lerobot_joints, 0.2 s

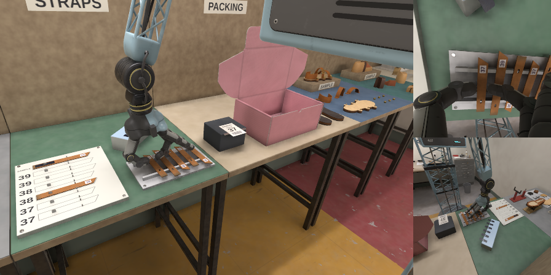R joints 2 74 19 103 101 -25 -2, 610 110 32, -1 -12 -99, -10 -99 12, 19, tips 0 -22 158, 30 123 158, 0 20 160, -30 125 157. Torso joints 785. Base. Camera 12 442 496, 64 -60 -49, -66 -75 5
{"j1.pos": 1.5, "j2.pos": 74.1, "j3.pos": 18.5, "j4.pos": 103.2, "j5.pos": 100.8, "j6.pos": -25.2, "j7.pos": -1.7, "grip.pos": 12, "thumb_x.pos": 0.0, "thumb_y.pos": -22.3, "thumb_z.pos": 157.8, "index_x.pos": 30.3, "index_y.pos": 123.3, "index_z.pos": 158.3, "middle_x.pos": 0.0, "middle_y.pos": 19.9, "middle_z.pos": 160.3, "ring_x.pos": -30.3, "ring_y.pos": 124.7, "ring_z.pos": 157.0, "t1.pos": 784.9, "forward.pos": 0.0, "left.pos": 0.0, "turn_left.pos": 0.0}

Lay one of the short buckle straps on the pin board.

{"j1.pos": 1.2, "j2.pos": 75.1, "j3.pos": 18.0, "j4.pos": 102.3, "j5.pos": 100.0, "j6.pos": -24.7, "j7.pos": -1.0, "grip.pos": 12, "thumb_x.pos": 0.0, "thumb_y.pos": -22.4, "thumb_z.pos": 157.9, "index_x.pos": 30.3, "index_y.pos": 125.0, "index_z.pos": 156.7, "middle_x.pos": 0.0, "middle_y.pos": 20.5, "middle_z.pos": 160.2, "ring_x.pos": -30.3, "ring_y.pos": 124.1, "ring_z.pos": 157.8, "t1.pos": 785.1, "forward.pos": 0.0, "left.pos": 0.0, "turn_left.pos": 0.0}
